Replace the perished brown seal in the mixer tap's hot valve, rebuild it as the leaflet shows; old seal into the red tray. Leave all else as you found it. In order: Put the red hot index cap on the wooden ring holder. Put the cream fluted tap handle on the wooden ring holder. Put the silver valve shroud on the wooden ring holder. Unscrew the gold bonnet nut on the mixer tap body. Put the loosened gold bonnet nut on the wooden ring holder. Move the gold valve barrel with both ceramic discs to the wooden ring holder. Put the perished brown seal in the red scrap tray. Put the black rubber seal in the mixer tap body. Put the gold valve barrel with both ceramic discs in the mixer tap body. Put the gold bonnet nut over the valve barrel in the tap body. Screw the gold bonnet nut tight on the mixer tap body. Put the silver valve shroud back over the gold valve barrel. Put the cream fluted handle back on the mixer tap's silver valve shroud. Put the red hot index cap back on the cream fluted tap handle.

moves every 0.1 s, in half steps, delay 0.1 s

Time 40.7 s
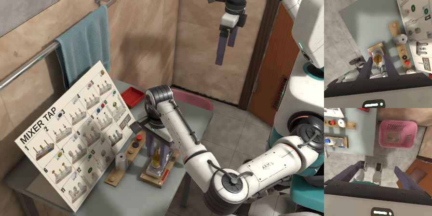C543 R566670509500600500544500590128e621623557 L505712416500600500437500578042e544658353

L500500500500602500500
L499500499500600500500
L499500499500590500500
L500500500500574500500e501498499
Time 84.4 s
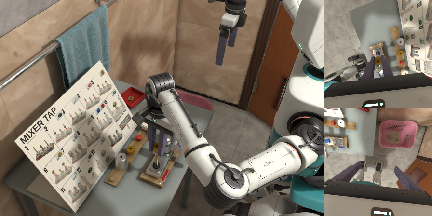C543 R566670509500600500544500590128e621623557 L505703416500600500413500549023e543654354

L500510500500478500500
L500510500501484499500
hold
L500498500500498500500
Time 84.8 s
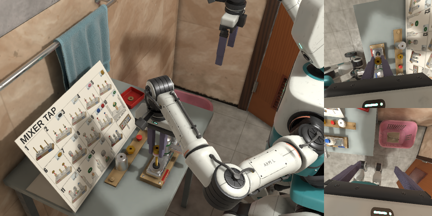C543 R566670509500600500544500590128e621623557 L505705416500600500409500541023e543654354

hold
L500500500
L500516500
L500538500
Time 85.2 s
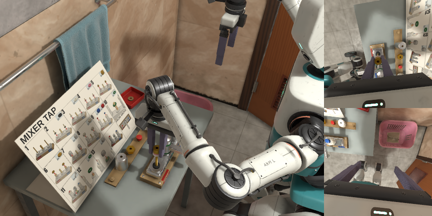C543 R566670509500600500544500590128e621623557 L505707416500600500408500540023e543655354

L500558500
L500568500
L500554500
L500530500
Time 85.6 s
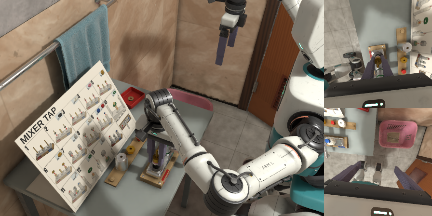C543 R566670509500600500544500590128e621623557 L505718416500600500409500540023e544659353

L500510500
L500502500
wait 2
L500502500500500500515
L500502500500500500513
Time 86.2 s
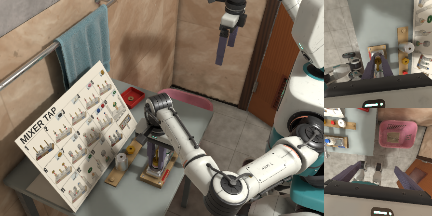C543 R566670509500600500544500590128e621623557 L505720416500600500409500540023e544659352

hold
hold
L500496500
L500484500
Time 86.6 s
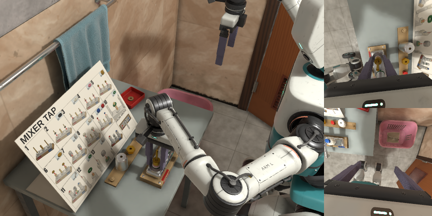C543 R566670509500600500544500590128e621623557 L505720416500600500409500540036e544659352

L500466500
L500444500
L500428500
L500422500e498468511
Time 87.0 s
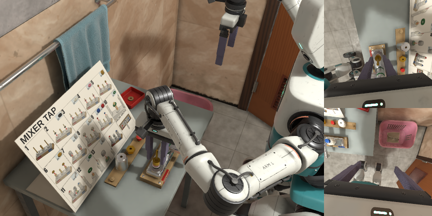C543 R566670509500600500544500590128e621623557 L505706416500600500408500540036e544657353

L495428506500500500506
L474454525
L455486545
L444516554
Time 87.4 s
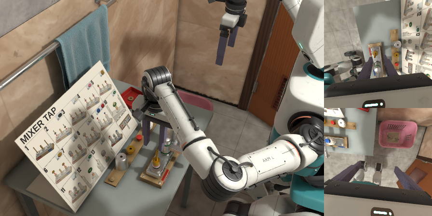C543 R566670509500600500544500590128e621623557 L498699423500600500408500540042e540651361

L443534556
L444548554
L447558549
L455566543e481516550
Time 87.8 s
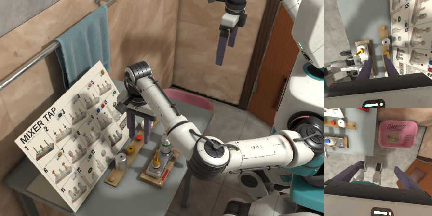C543 R566670509500600500544500590128e621623557 L487709434501600500408501540042e533653375

L462570535e485516543
L477562522
L489546509
L496524502
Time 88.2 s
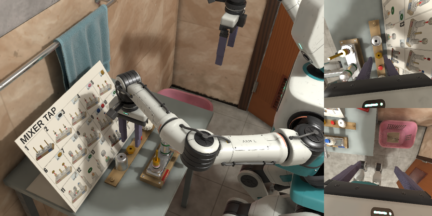C543 R566670509500600500544500590128e621623557 L483720438501600500408501540042e531657381

hold
hold
L500502500
L500512500
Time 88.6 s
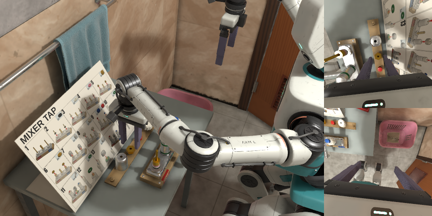C543 R566670509500600500544500590128e621623557 L482721438500600500408500540042e531658381

L500524500
L497532500
L499534501
L500526500
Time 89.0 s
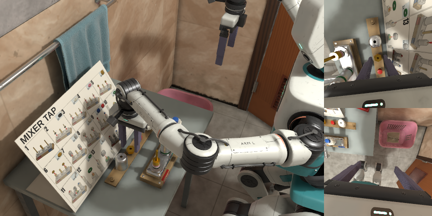C543 R566670509500600500544500590128e621623557 L482728439500600500408500540042e531660381

L500516500
hold
L500502500
L500500500500500500460
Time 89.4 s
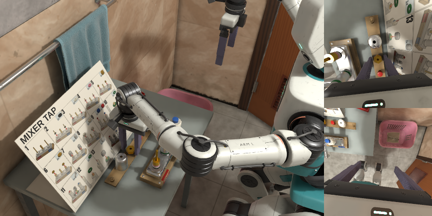C543 R566670509500600500544500590128e621623557 L482730439500600500408500540042e531661381

L500500500500500500460
L500500500500500500460
hold
L500500500500500500463
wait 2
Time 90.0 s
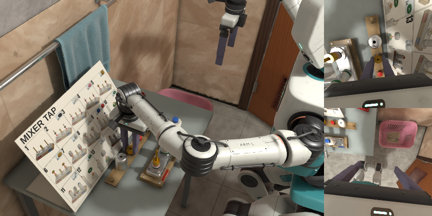C543 R566670509500600500544500590128e621623557 L482730439500600500408500540028e531661381

hold
L500484500
L500470500500496500500
L501460499500478500500
L504458496500456500500
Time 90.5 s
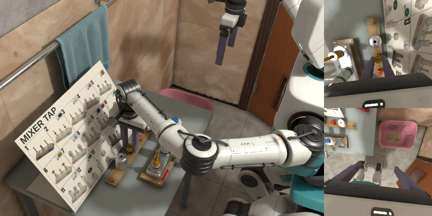C543 R566670509500600500544500590128e621623557 L482724438500600500406500534028e531659381

L511458491499430499500e505476491
L515458487499410499500e507474487
L518458484500402500500e509478478
L519460482500400500500e511482477
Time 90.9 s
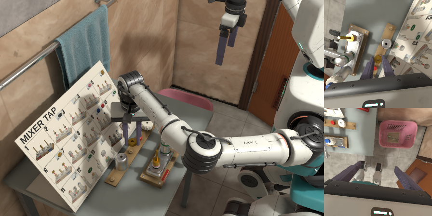C543 R566670509500600500544500590128e621623557 L486714435499600500407499463028e532655377

L522464479500398500500e509482478
L522466479500398500500
L525466476501400499500
L526468475501400499500
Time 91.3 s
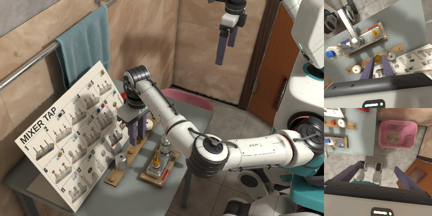C543 R566670509500600500544500590128e621623557 L491706430499600500459500409028e535651371

L526470475500398497500e515484473
L526470475499398499500
L527472474500400500500
L529476472500400500500
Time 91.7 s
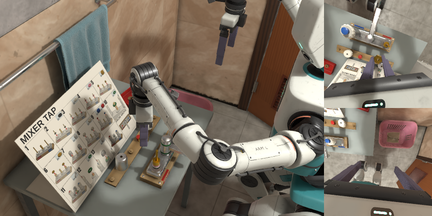C543 R566670509500600500544500590128e621623557 L497700425499600500534500406028e538649365

L530478471501398499500e520492467
L532480472501398499500e520490470
L530484473500398500500e519494471
L526492475499402499500e517500473
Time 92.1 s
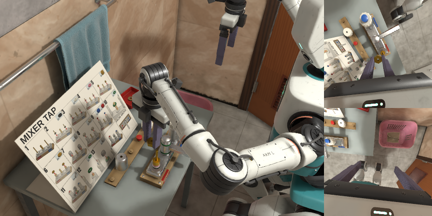C543 R566670509500600500544500590128e621623557 L503697419499600500585501448028e542647358

L519502482500420497500e512502481
L512510490500444500500
L504512496500470500500
L501512499
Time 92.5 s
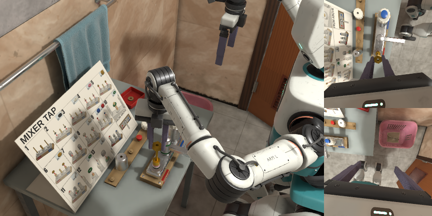C543 R566670509500600500544500590128e621623557 L505698416500600500600500490028e544648355

L500508500
hold
hold
L500506500
L499510501500496500500
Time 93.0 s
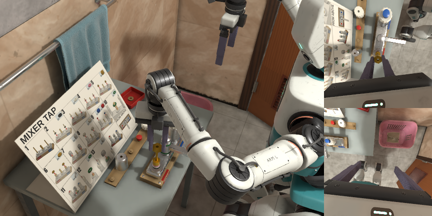C543 R566670509500600500544500590128e621623557 L505700416500600500599500490028e544649355

L500510500500484500500
L500508500500472500500
L500508500500464500500
L500508500500466500500
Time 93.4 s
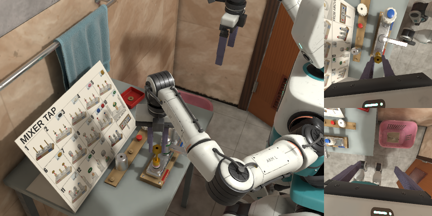C543 R566670509500600500544500590128e621623557 L505702417500600500600500509028e544650354

L500504500500480500500
hold
hold
L500514500
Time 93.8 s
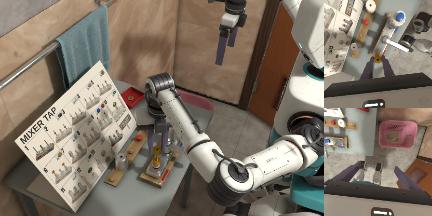C543 R566670509500600500544500590128e621623557 L505702417500600500598500518028e544650354

L500530500
L500540500
L500542500
L500530500
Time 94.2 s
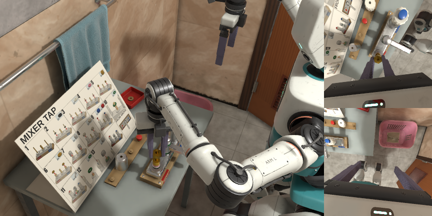C543 R566670509500600500544500590128e621623557 L505710417500600500598500518028e544653353

L500516500
L500506500
hold
hold
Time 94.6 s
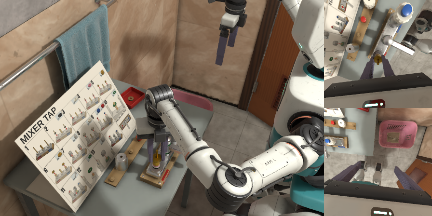C543 R566670509500600500544500590128e621623557 L505712416500600500598500518028e544653353

L500502500500530500500e503496497
L500502500500562500500
L500502500500584500500
L500502500500598500500
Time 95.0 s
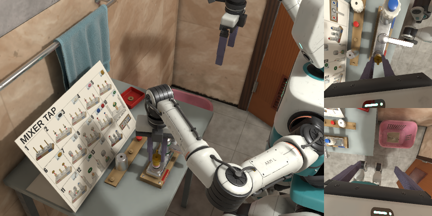C543 R566670509500600500544500590128e621623557 L505712416500600500598500478028e544653353

L500502500500604500500e500500500
L500502500500604500500
L499502501500604500500
L499502501500604500500
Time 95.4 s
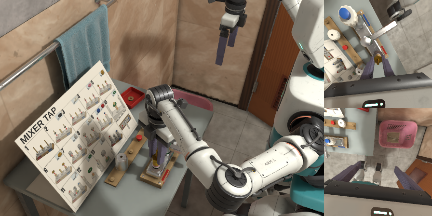C543 R566670509500600500544500590128e621623557 L505712416500600500553500415028e544654353

L499502501500604500500e500500500
L500502500500604500500
L500502500500604500500
L499502501500604500500
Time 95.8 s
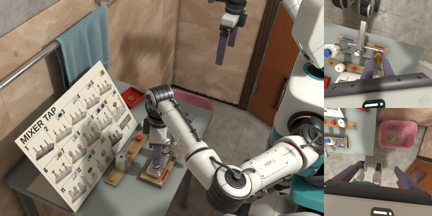C543 R566670509500600500544500590128e621623557 L506712416500600500478500403028e544655353

L499502501500604500500e500500500
L499502501500604500500
L499502501500606500500
L499502501500606500500
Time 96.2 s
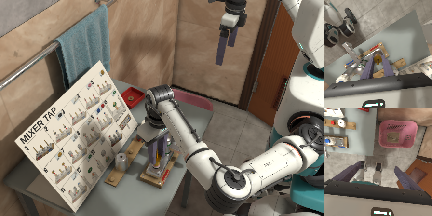C543 R566670509500600500544500590128e621623557 L505712416500600500415500448028e544655353

L499502501500604500500e500500500
L499502501500604500500
L499502501500604500500
L499502501500604500500
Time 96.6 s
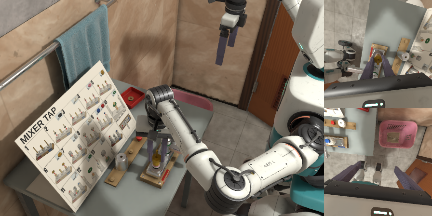C543 R566670509500600500544500590128e621623557 L505712416500600500406500533028e544656353

L500502500500604500500e501498499
L500502500500604500500
L500502500500604500500
L500502500500604500500
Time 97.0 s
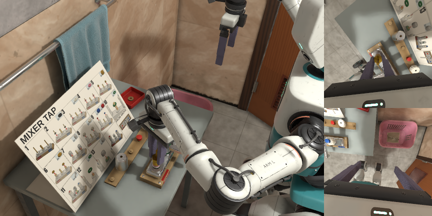C543 R566670509500600500544500590128e621623557 L505712416500600500449500586028e544657353

L500502500500604500500
L500502500500604500500e500500500
L500502500500604500500
L500502500500602500500
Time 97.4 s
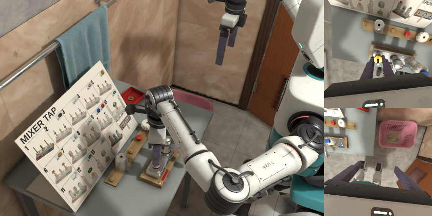C543 R566670509500600500544500590128e621623557 L505712416500600500525500597028e544657353

L500502500500592500500
L500502500500574500515e501498499
L500502500500542500514
L500502500500514500500
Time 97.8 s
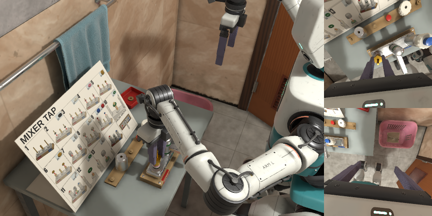C543 R566670509500600500544500590128e621623557 L505712416500600500571500570042e544657353

hold
L500500500500494500500
L500500500500470500500
L500500500500440500500
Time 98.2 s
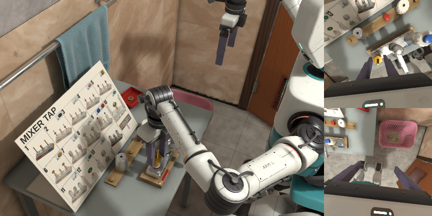C543 R566670509500600500544500590128e621623557 L505713416500600500560500580042e544657353

L500498500499416501500
L500500500499404501500
L499500501500400500500e503494497
L500500500500398500500
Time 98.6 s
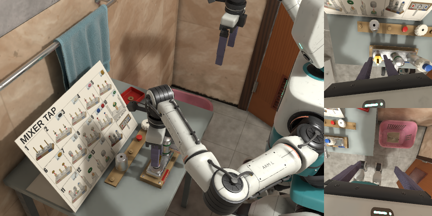C543 R566670509500600500544500590128e621623557 L505713416500600500501500600042e544657353

L500498500500396500500
L500500500500396500500
L499500499500398500500e503496497
L500500500500398500500
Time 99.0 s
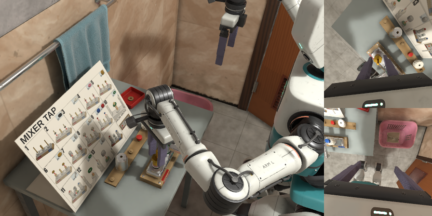C543 R566670509500600500544500590128e621623557 L505713416500600500430500572042e544657353

L500500500500396500500
L500502500500398500500e501496499
L500500500500398500500
L500498500500398500500
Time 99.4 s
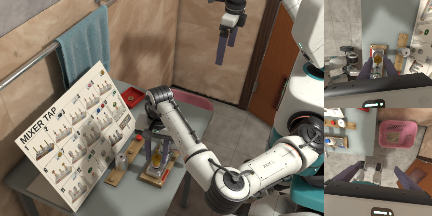C543 R566670509500600500544500590128e621623557 L505712416500600500400500502042e544656353

L500500500500396500500e500492503
L500500500500396500500
L501500501500398500500
L500500500500398500500
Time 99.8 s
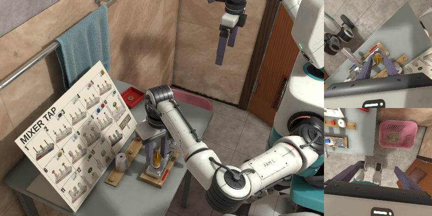C543 R566670509500600500544500590128e621623557 L505712417500600500428500431042e544655353

L500500500500398500500
L500500500500398500500e501496499
L500500500500398500500
L500500500500396500500
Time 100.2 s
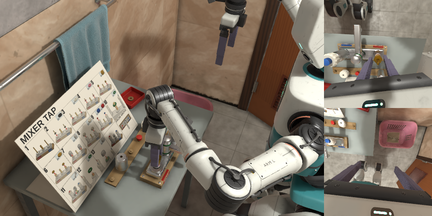C543 R566670509500600500544500590128e621623557 L505712416500600500497500400042e544655353

L500502500500396500500e501492501
L500500500500398500500
L500498500501398501500
L500500500501400501500
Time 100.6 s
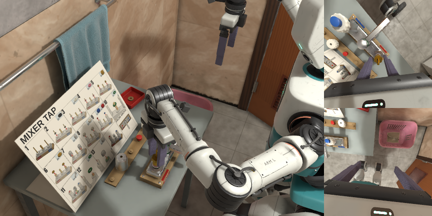C543 R566670509500600500544500590128e621623557 L505712417500600500569500427042e544654353

L500500500500410500500
L500500500500426500500e501496499
L500500500500458500500
L501500499500486500500
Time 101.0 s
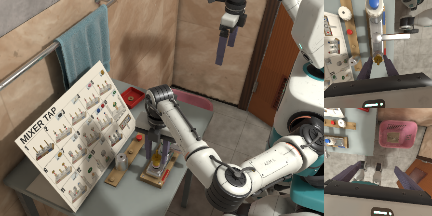C543 R566670509500600500544500590128e621623557 L505712416500600500596500472042e544653353

hold
L500500500500500500460
L500500500500500500460
L500500500500500500460
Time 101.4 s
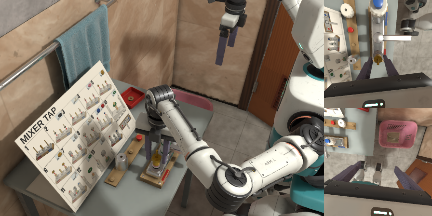C543 R566670509500600500544500590128e621623557 L505712416500600500596500474028e544653353

L500500500500502500472
hold
hold
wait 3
L500500500500530500500
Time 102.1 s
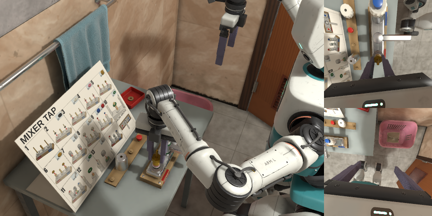C543 R566670509500600500544500590128e621623557 L505712416500600500596500473028e544653353

L500500500500562500500
L500500500501584499500e500500500
L500500500500596500500
L500500500500602500500
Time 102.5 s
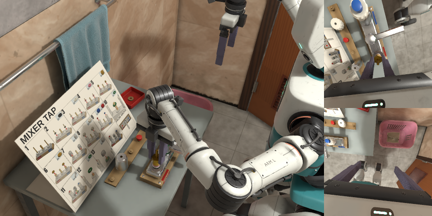C543 R566670509500600500544500590128e621623557 L505712416500600500572500430028e544654353

L500500500500602500500
L500500500500602500500e500500500
L500500500500604500500
L500500500499604499500
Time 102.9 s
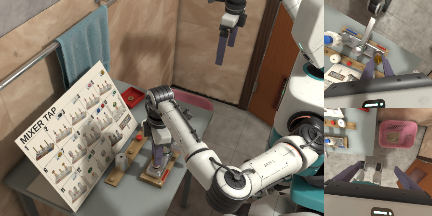C543 R566670509500600500544500590128e621623557 L505713416500600500502500400028e544655353

L500500500499602499500
L500500500500602500500e500500500
L500500500500604500500
L500500500499604499500
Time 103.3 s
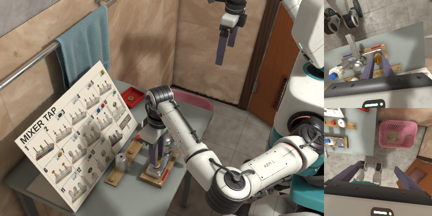C543 R566670509500600500544500590128e621623557 L505713416500600500424500435028e544655353

L500500500499602499500e499500501
L500500500500602500500
L500500500500604500500
L500500500500604500500
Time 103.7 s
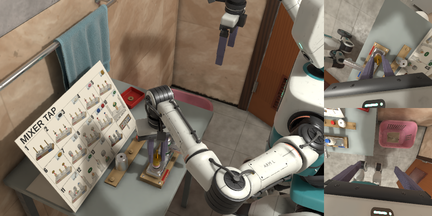C543 R566670509500600500544500590128e621623557 L505713416500600500400500497028e544656353

L500500500500602500500e500500500
L500500500500602500500
L500500500499602501500
L500500500499604501500e500500500
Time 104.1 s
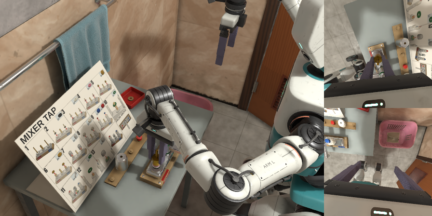C543 R566670509500600500544500590128e621623557 L505713416500600500434500575028e544657353

L500500500500604500500
L500500500500602500500
L500500500500602500500
L500500500500604500500e501498499
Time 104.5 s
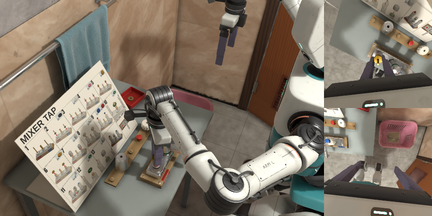C543 R566670509500600500544500590128e621623557 L505713416500600500506500600028e544658353

L500500500500602500500
L500500500500590500500
L500500500500572500514
L500500500500542500500
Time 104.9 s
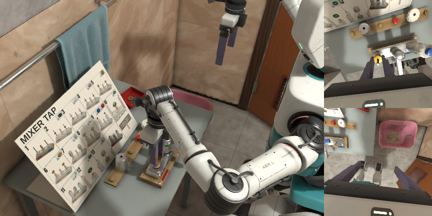C543 R566670509500600500544500590128e621623557 L505713416500600500562500578028e544658353

hold
L500500500500502500500
hold
hold
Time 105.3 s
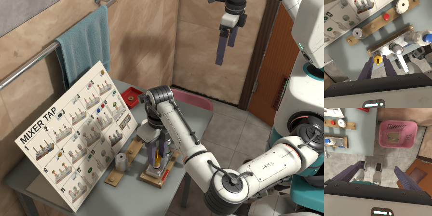C543 R566670509500600500544500590128e621623557 L505713416500600500571500570042e544658353

L500500500500494500500
L500500500500470500500
L500500500500440500500e503494497
L500500500500418500500
